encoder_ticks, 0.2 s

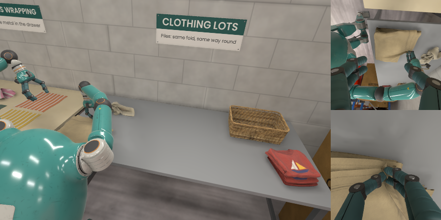R joints 129 8 -82 37 -83 95 -45, 576 104 64, -1 -11 -99, 18 -98 11, 0, tips 0 -7 146, 12 4 148, -12 5 147. L joints 131 107 -69 104 -40 98 41, 399 300 300, 1 -50 -87, 100 1 0, 79, tips 0 49 145, 12 -47 146, -12 -48 146. Torso joints 358. Base. Camera -400 -606 828, 83 18 -52, 23 -97 4
3511,2144,1117,2470,1101,3134,1539,0,0,-7,146,12,4,148,-12,5,147,3541,3269,1262,3229,1587,3162,2510,79,0,49,145,12,-47,146,-12,-48,146,358,0,0,2048

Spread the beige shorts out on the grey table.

3518,2158,1121,2496,1102,3135,1547,0,0,20,129,12,-20,134,-12,-15,135,3542,3269,1262,3230,1587,3162,2511,79,0,49,145,12,-47,146,-12,-48,146,358,0,0,2048
